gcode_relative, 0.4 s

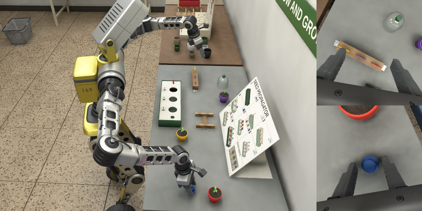R 357 -499 25, 28 -13 -95, -43 -90 0, 44. L 566 281 224, 37 4 -93, 10 -100 0, 80. Base. Camera 151 -1131 1065, 8 75 -66, 99 -12 -2

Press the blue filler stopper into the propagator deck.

T1 G91 G1 X-0.5 Y-0.3 Z0.0 A0.0 B0.0 C0.0 S9.6
